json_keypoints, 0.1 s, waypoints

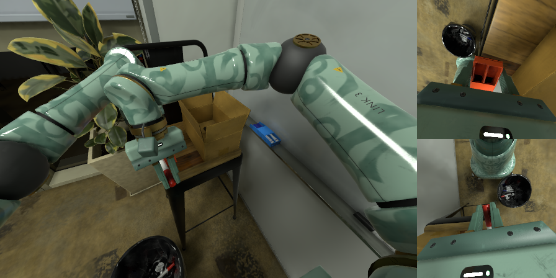R 426 -6 898, -35 -8 -94, -22 97 0, 17. L 618 24 887, -19 -4 -98, 21 -98 0, 55. Base. Head -21 43. Camera 227 -29 1203, 68 -26 -68, -35 -94 0
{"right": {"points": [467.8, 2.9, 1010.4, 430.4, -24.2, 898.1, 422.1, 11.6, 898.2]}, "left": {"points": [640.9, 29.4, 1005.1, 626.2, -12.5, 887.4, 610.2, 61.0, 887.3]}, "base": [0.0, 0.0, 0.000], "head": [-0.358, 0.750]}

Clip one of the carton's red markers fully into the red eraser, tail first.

{"right": {"points": [497.9, 8.0, 1010.7, 460.7, -15.4, 898.1, 454.1, 12.8, 898.2]}, "left": {"points": [640.9, 29.3, 1005.2, 624.9, -7.2, 887.5, 611.3, 55.5, 887.4]}, "head": [-0.349, 0.750]}
